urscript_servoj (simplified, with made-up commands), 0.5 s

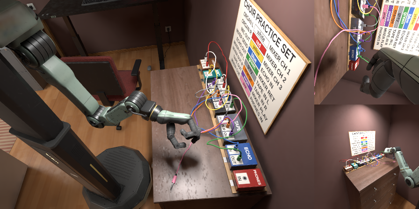R joints 93 14 120 -4 -65 -65, 8 -631 152, -63 -60 -49, 66 -74 7, 10, tips 22 36 129, 24 77 130, 8 52 89, -13 48 80. Torso joints 682. Base. Camera -319 -712 797, 57 32 -76, 36 -92 -12
servoj([1.6147, 0.2478, 2.0995, -0.0661, -1.1378, -1.1365])
rq_move(233)
set_thumb([0.022, 0.036, 0.129])
set_index([0.024, 0.077, 0.130])
set_middle([0.008, 0.052, 0.089])
set_ring([-0.013, 0.048, 0.080])
set_torso([0.682])
set_base([0.000, 0.000, 0.0000])

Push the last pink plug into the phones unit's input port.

servoj([1.5898, 0.2429, 2.0221, -0.4363, -1.1911, -0.8042])
set_thumb([0.022, 0.035, 0.128])
set_base([0.000, 0.000, 0.0002])
